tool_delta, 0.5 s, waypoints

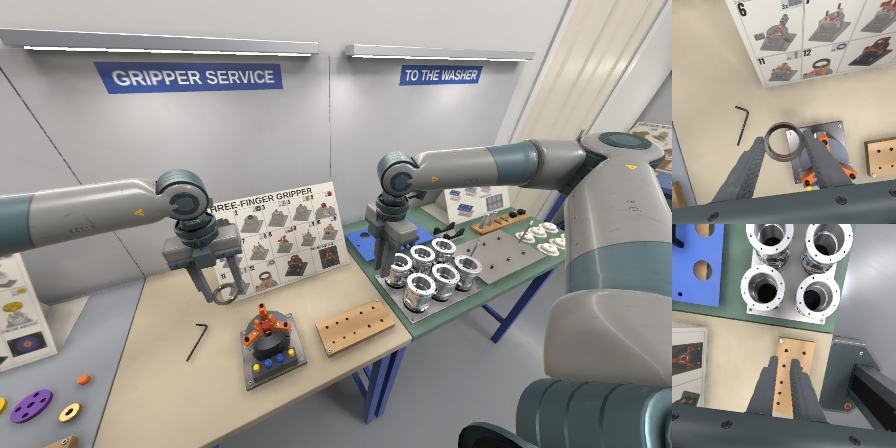R 119 423 412, 0 100 0, 42 0 -91, 18. L -264 434 349, -1 100 2, 92 0 39, 57. Base. Camera 585, 0 57 82, 100 0 0

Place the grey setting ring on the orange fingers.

R500500500500500500500 L422569502500497497490 B500500500
